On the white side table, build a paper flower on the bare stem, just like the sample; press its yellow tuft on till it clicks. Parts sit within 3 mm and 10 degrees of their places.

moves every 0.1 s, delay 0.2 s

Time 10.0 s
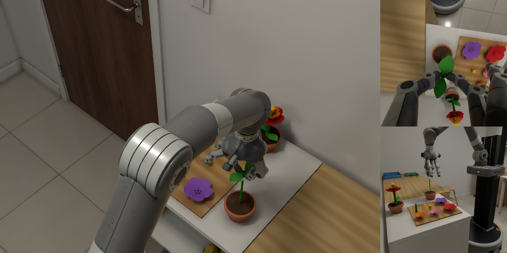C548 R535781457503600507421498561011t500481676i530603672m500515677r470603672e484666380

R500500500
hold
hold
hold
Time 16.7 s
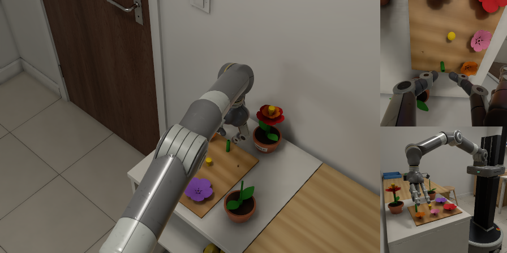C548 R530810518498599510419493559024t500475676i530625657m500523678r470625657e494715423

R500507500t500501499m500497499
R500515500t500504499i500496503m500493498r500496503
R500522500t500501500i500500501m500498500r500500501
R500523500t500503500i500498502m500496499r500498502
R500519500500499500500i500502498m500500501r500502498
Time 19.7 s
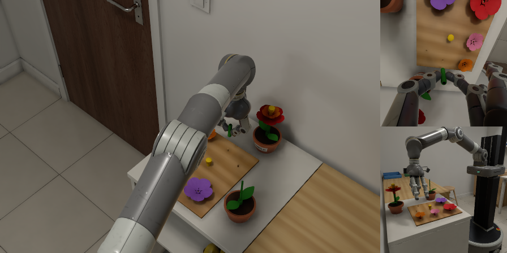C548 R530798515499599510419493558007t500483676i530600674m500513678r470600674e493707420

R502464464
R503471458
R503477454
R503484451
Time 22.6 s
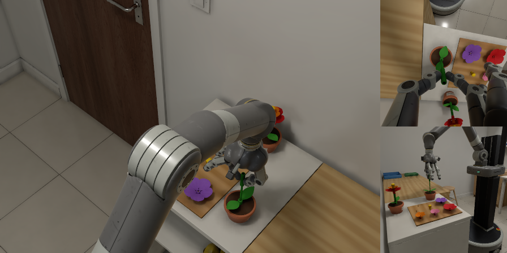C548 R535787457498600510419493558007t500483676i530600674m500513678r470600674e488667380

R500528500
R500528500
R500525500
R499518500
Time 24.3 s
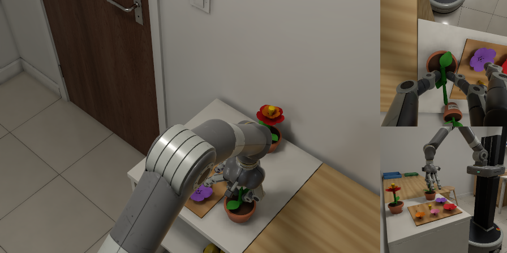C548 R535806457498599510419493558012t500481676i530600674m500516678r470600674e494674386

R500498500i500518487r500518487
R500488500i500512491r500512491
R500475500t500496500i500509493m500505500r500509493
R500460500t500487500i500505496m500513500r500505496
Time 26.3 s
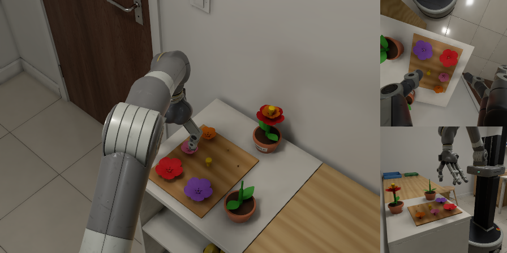C548 R484785493500600501411500545098t500439676i530622659m500560678r470622659e472675403

R499545501
R501533500
R501520499
R500508499
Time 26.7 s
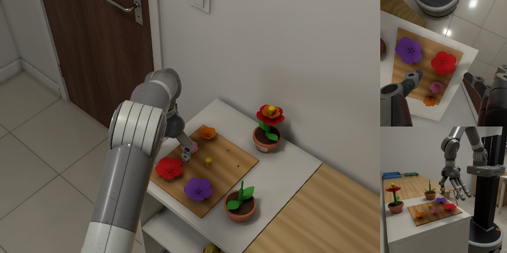C548 R481805496501600499409501541098t500439676i530622659m500560678r470622659e473684413

hold
R501500499
hold
hold
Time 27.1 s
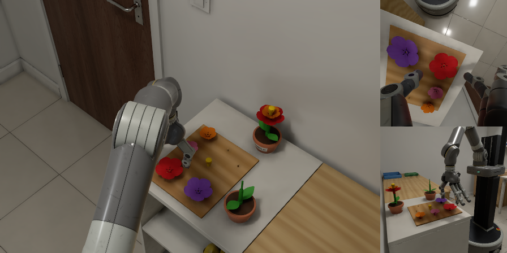C548 R481811496501600500409501541098t500439676i530622659m500560678r470622659e474686414

hold
hold
R500507500
R500515500t500501500i500503497m500499500r500503497
R500520500t500504500i500501499m500494500r500501499
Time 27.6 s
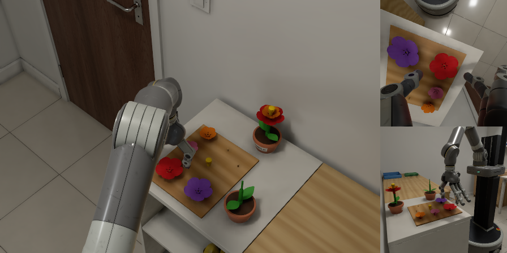C548 R481811495501600500409501541098t500439676i530622659m500560678r470622659e474686414

R500519499t500503500i500503497m500496500r500503497
R500517499i500503497m500496500r500503497
R500514500t500505500i500500499m500492500r500500499
R500508500t500499500i500503497m500499500r500503497
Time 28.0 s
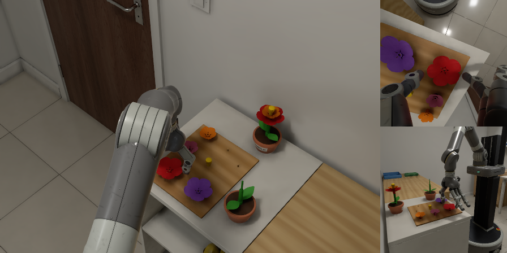C548 R481819495501600500409501541091t500441676i530621660m500556678r470621660e475690417

Rt500501500i500503497m500502500r500503497
Ri500503497r500503497
Rt500502500i500506495m500501500r500506495
Ri500506495m500494500r500506495
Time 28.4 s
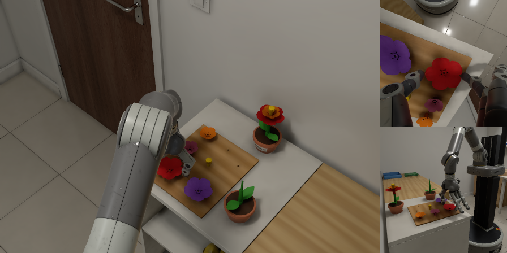C548 R481822495501600500409501541089t500442676i530619662m500554678r470619662e475692418

R500500500i500506494m500499500r500506494
R500501500
R500502500t500502500m500501500
Ri500503497m500495500r500503497
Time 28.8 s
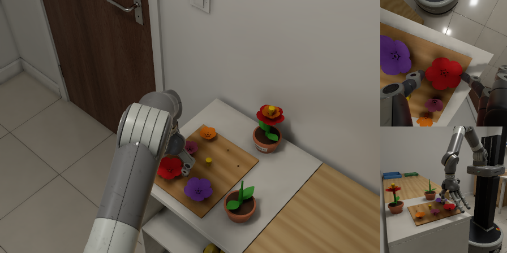C548 R481823495501600500409501541086t500443676i530621660m500552678r470621660e475692418

Rt500505500i500501499m500490500r500501499
Rt500506499i500496503m500488499r500496503
Rt500508499i500494505m500489499r500494505
Rt500508500i500494504m500489499r500494504
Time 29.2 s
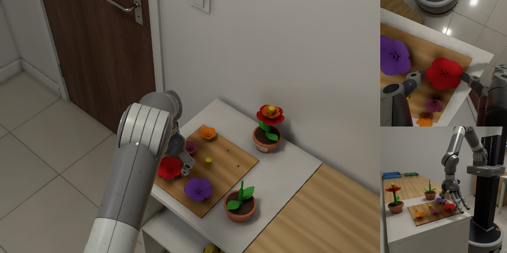C548 R481823495501600500409501541082t500444676i530618663m500550678r470618663e475692418

Rt500508500i500496503r500496502
Rr500497502
Ri500495503r500493504
Ri500498501r500492505
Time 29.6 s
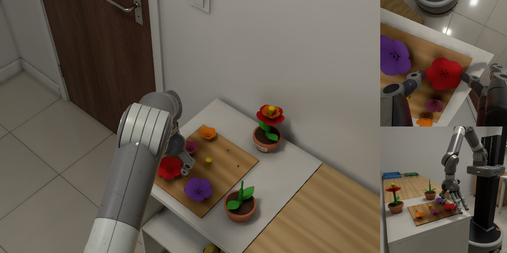C548 R481823495501600500409501541081t500446676i530610669m500549678r470609669e475692418

R501499500
R501491500i500497502r500495502
R500480500
R501466498i500496502r500497501
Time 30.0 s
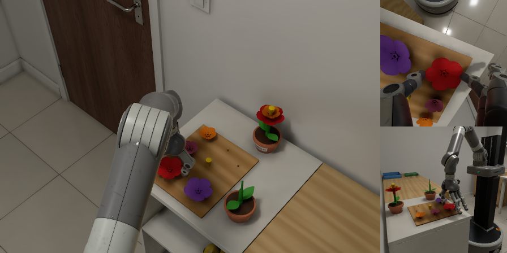C548 R481822495501600500409501541081t500446676i530608670m500549678r470602673e475692418

R503455497i500499500r500495502
R507450495i500499500
R511450492i500497502
R517453488i500495502
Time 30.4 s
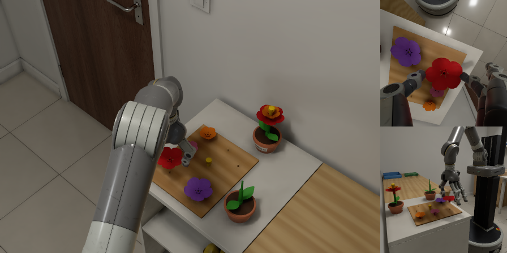C548 R482803494501600500409501541081t500446676i530603673m500549678r470596676e474682410

R523456484
R528462480
R533468476i500496502
R537475473499500500500
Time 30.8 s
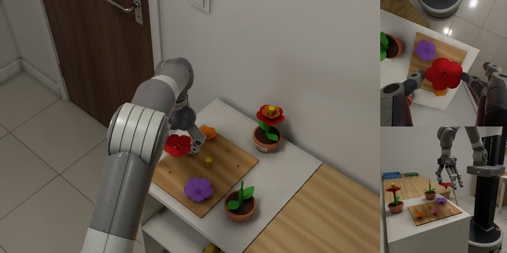C548 R490785489501600501409500541081t500446676i530598675m500549678r470595676e474675402

R540481471
R542488470
R543494470
R543497470
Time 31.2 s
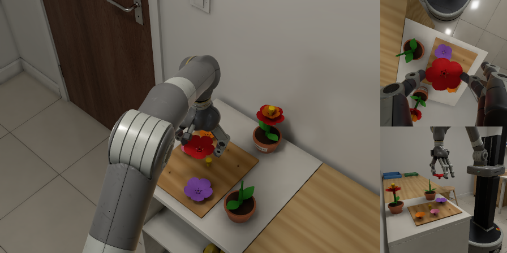C548 R507775477501600500409500541081t500446676i530595677m500549678r470595676e477668391

R542500469
R539503471
R535505475
R524508483
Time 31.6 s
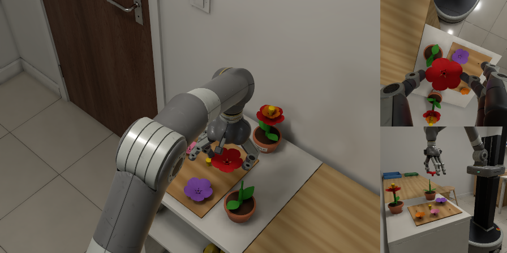C548 R526774463500600500409500541081t500446676i530595677m500549678r470595676e482667384

R512510491499500499500
R504507497
hold
hold
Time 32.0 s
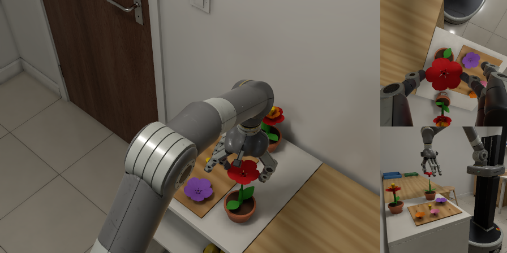C548 R535778457501600499409501541081t500446676i530594677m500549678r470595676e486667382

hold
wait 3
R500505499
R499510499501500501500
R499511500
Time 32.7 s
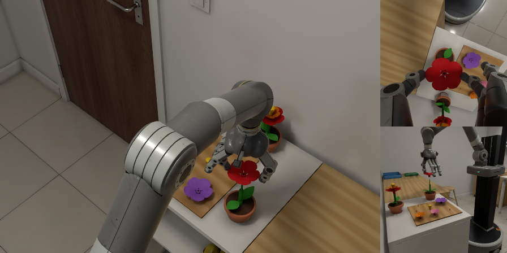C548 R535778457501600499409501541081t500446676i530594677m500549678r470595676e486667382

R500510500500500500500
R500511500
R500514500
R500516500
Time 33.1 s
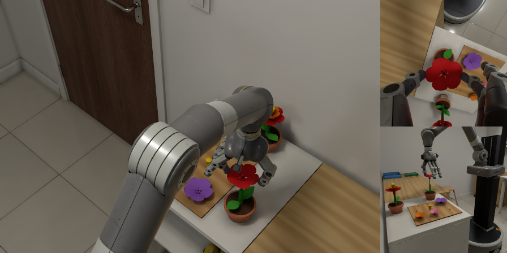C548 R535782457500600500409501541081t500446676i530594677m500549678r470595676e487669383

R500517500
R500514500
R500510500
R500506499
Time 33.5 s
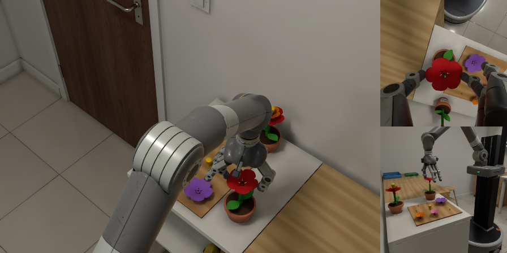C548 R535790457500600499409501541081t500446676i530594677m500549678r470595676e490671385

hold
hold
hold
R500500500t500504500m500494500
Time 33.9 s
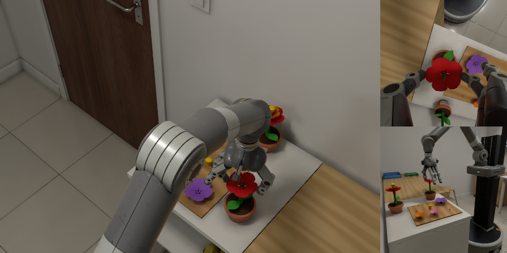C548 R535792457501600500409501541081t500446676i530594677m500549678r470595676e490671386

R500501500t500499500m500499500
Rt500498500m500501500
Rt500497501m500503500
Rt500497501m500504500
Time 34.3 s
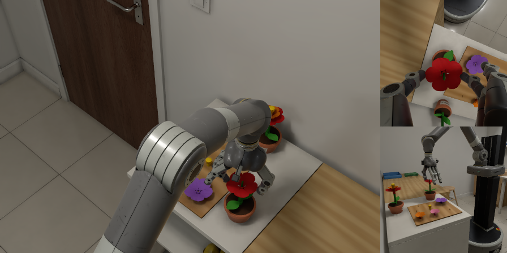C548 R535793457501600500409501541082t500445676i530594677m500550678r470595676e490671386

Rt500497501m500504500
Rt500493500i500513493m500509500r500512494
Rt500492500i500517491m500511500r500520489
R500497500t500492499i500527481m500494500r500527482
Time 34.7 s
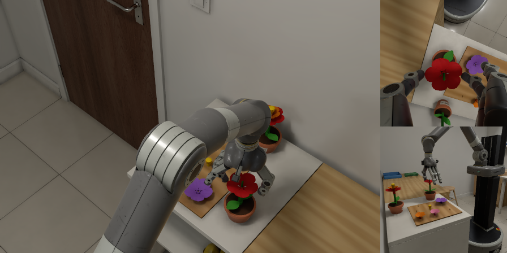C548 R535793457501600500409501541089t500441677i530594677m500554678r470595676e490672386

R500489500t500501499m500489500r500519486
R499480504t500502499m500489500
R495477517i500505496
R491481532t500506500m500495500
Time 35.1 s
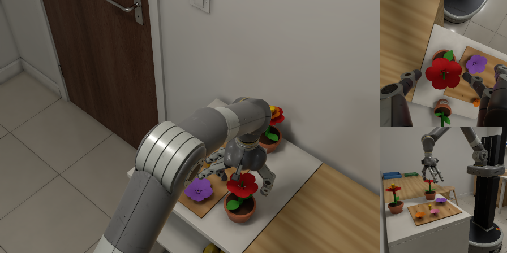C548 R535791457501600500409501541096t500434676i530620661m500554678r470621660e490671385

R488493542t500511500m500495500
R487504547500500500500t500513500
R487509548501500499500t500511500
R487510547503500499500t500504500
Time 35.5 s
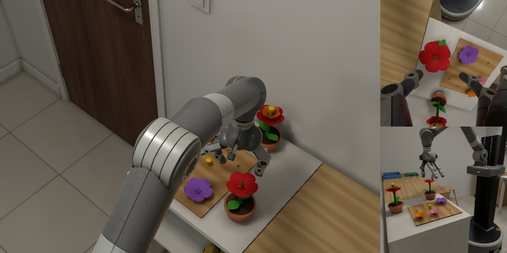C548 R532783469501600500409501541083t500440676i530625656m500547678r470624657e488673390

R486509547504500498500i500498502m500494499r500499501
R487509547505500498500t500504500i500500501m500499500r500501500
R487511547505500498500t500503499i500499501m500497499r500500501
R487513546506500498500t500507499i500496504m500493499r500496503
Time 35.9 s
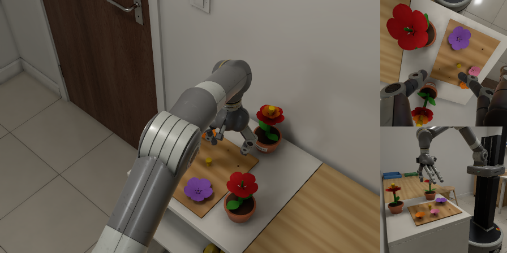C548 R525787491502600502409501541072t500449676i530624657m500544678r470624657e489683404

R487515546506500497500t500501500i500500499m500500499r500500499
R487517546506500497500t500501500i500503497m500504500r500502498
R487521545506499498500m500506501
R489525541505499498500m500503501
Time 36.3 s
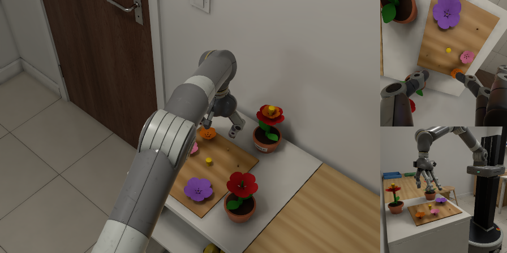C548 R519792511505599509409501541062t500454676i530621660m500539677r470622659e487695415

R491529533504500498500
R493530525
R497524514
R500516505
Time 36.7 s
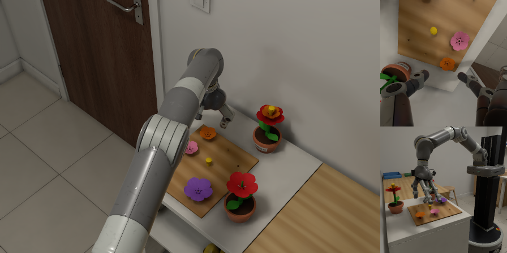C548 R513805530507599515409501541068t500453676i530625657m500544678r470625657e483715429

R501507501
hold
hold
R500500500
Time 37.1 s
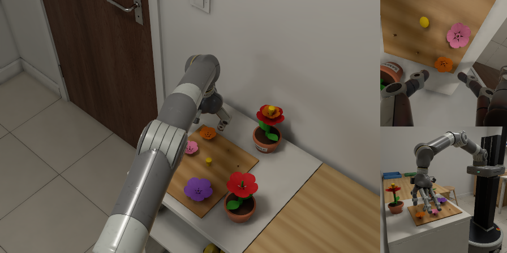C548 R513811533508599515409501541068t500453676i530625657m500544678r470625657e483718430

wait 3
R500501500
R500507500
R500515500
R500519500t500503500i500498502m500495500r500498502
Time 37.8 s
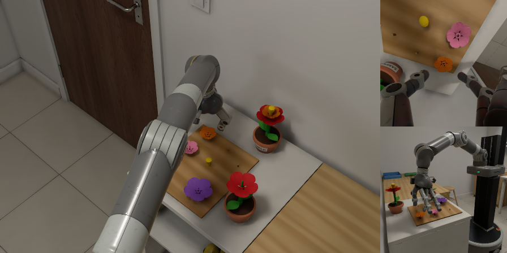C548 R513812533508598516409500541068t500453676i530625657m500544678r470625657e483718430

R500519500i500500501m500497500r500500501
R500517500i500499501m500496500
R500513500t500506500i500497503m500492499r500495504
R501507500t500501500i500500499m500498500r500499500
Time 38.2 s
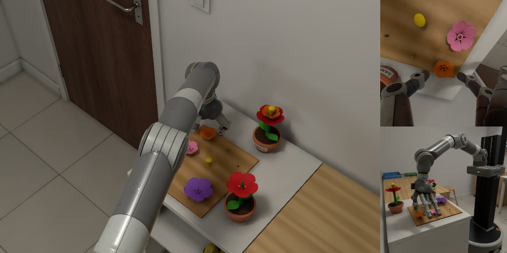C548 R513819533508598516409500541063t500455676i530624657m500541678r470624657e483722431

Rt500501500m500501500r500504496
Ri500503497r500509492
Rm500499500r500506495
Rt500502500m500499500r500505496
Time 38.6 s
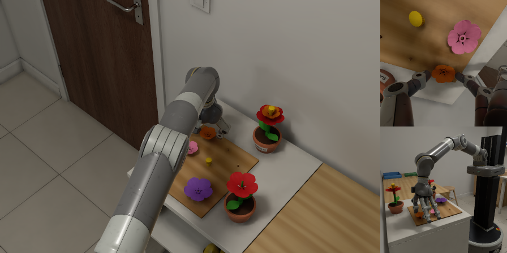C548 R513823533508598516409500541058t500458676i530623658m500539678r470620661e483724431

Rr500501499
R500502500
R500503500t500502500m500499500
Rt500503499i500498502m500495499r500501499
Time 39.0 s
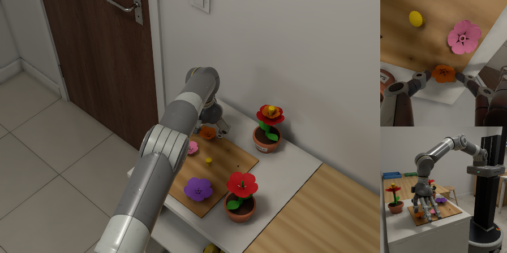C548 R513823533508598516409500541056t500459676i530625657m500538678r470623658e483724431

Rt500501500i500500501m500499500
Rt500503500i500499501m500496500r500501499
Rt500506499i500494505m500492498r500498502
Rt500507499i500491508m500490498r500493506
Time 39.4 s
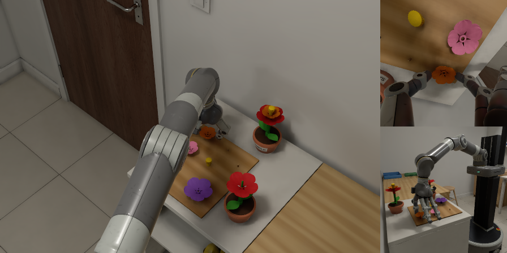C548 R513823533508598516409500541054t500460676i530625657m500537678r470622659e483724432

Rt500507499i500492507m500489498r500491507
Rt500507499i500494505r500491507
Ri500494504r500493505
Ri500496503r500495504
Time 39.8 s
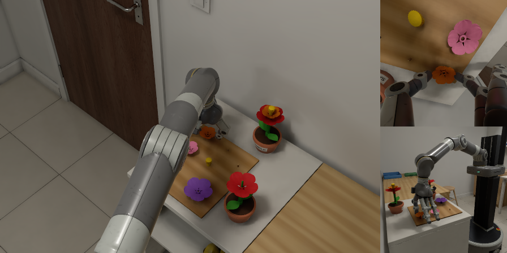C548 R513823533508598516409500541051t500461676i530614666m500535678r470615666e483724432

R500499500i500496502
R500491500
R500479499
R500465497i500494503
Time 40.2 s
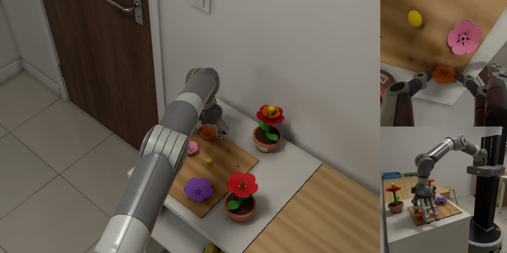C548 R513823533508598516409500541051t500461676i530607670m500535678r470608671e483724432

R501454496i500493504
R502450492
R504450486i500495502
R506451479
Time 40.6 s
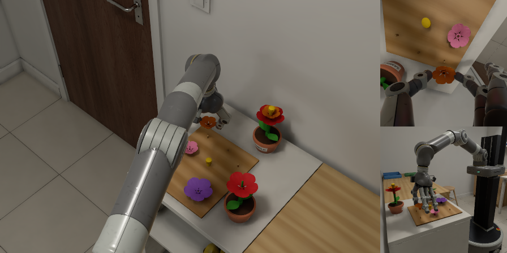C548 R513806532508598516409501541051t500461676i530601674m500535678r470606671e483715429

R508455473i500497501
R509461466i500497501
R511468460
R512475455
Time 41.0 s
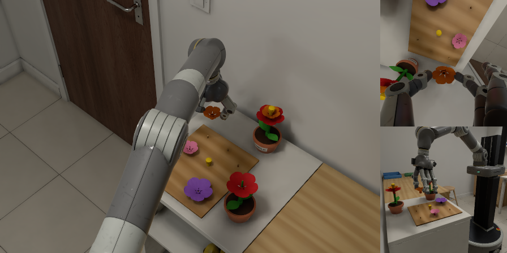C548 R516786522508598517409501541051t500461676i530597675m500535678r470606671e483698420

R513482452
R514489450
R514493449
R514497449
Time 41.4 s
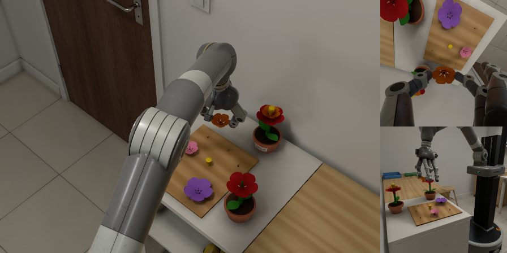C548 R522776502508598517409500541051t500461676i530595676m500535678r470606671e484680403

R514499449
R514500449
R514500449
R513503452
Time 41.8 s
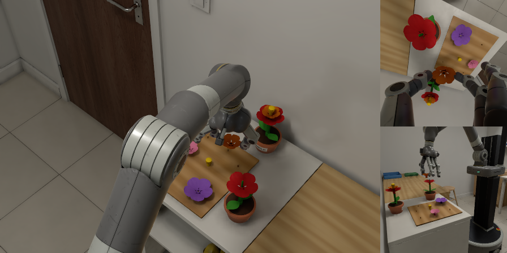C548 R529774476508598517409500541051t500461676i530595676m500535678r470606671e483667384

R512505458
R508508472
R504510486
R501507495
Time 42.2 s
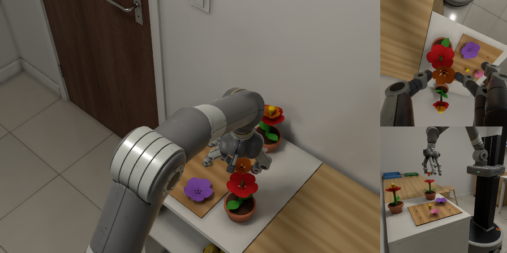C548 R535776458508598517409500541051t500461676i530595676m500535678r470606671e481662374

hold
R500500500
hold
hold
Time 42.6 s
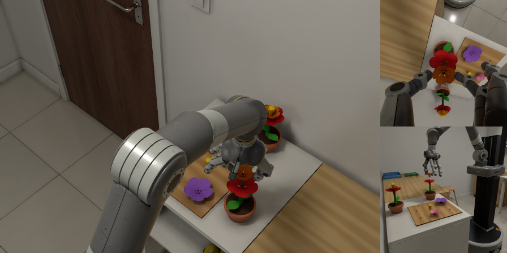C548 R535778457508598516409500541051t500461676i530595676m500535678r470606671e482662374

hold
hold
R500504499
R500509499
R501510499
